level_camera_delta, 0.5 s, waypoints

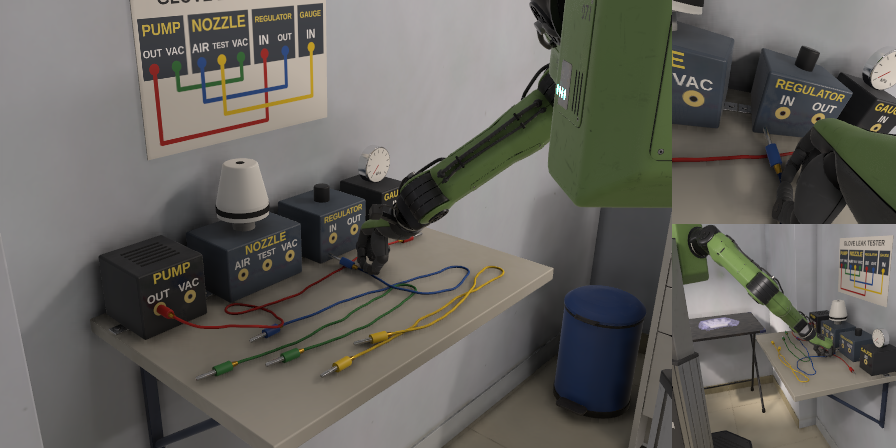R 51 568 1175, -25 97 -2, -31 -6 95, 0, tips 18 41 106, 19 56 108, 6 43 73, -10 40 65. Base. Camera 570, 0 37 93, 100 1 0

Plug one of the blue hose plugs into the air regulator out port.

R499492501499507502500t500494500i500504499m500500501r500500500 B500500500
